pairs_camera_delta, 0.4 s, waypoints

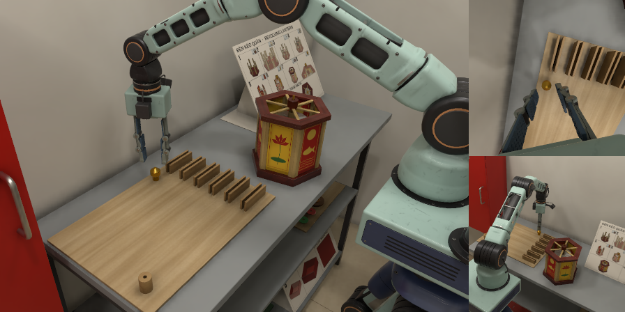R -208 -5 1069, -3 84 55, 99 9 -9, 44. Base. Camera 1501, 4 -84 -55

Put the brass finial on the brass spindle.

position x=-2 y=+42 z=+30 rotation rx=+0.1 ry=-0.1 rz=+0.1 grip=-1 | base forward=+0 left=+0 turn_left=+0.0
